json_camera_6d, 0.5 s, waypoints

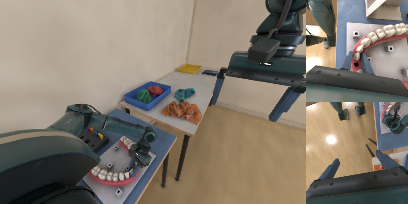R 219 11 276, 0 85 52, -82 -30 49, 110. L -103 343 550, -41 91 10, -69 -38 62, 27. Base. Camera 646, 0 -85 -52
{"right": {"position": [0.219, 0.011, 0.276], "rotation": [-0.577, 0.425, -0.698, -0.817, -0.301, 0.492], "gripper": 0.110}, "left": {"position": [-0.103, 0.343, 0.550], "rotation": [-0.599, -0.183, -0.779, -0.690, -0.376, 0.619], "gripper": 0.027}, "base": [0.000, 0.000, 0.000]}

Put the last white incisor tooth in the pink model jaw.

{"right": {"position": [0.219, 0.011, 0.276], "rotation": [-0.577, 0.425, -0.698, -0.817, -0.301, 0.492], "gripper": 0.110}, "left": {"position": [-0.119, 0.300, 0.532], "rotation": [-0.600, -0.181, -0.779, -0.690, -0.374, 0.619], "gripper": 0.027}, "base": [0.000, 0.000, 0.000]}
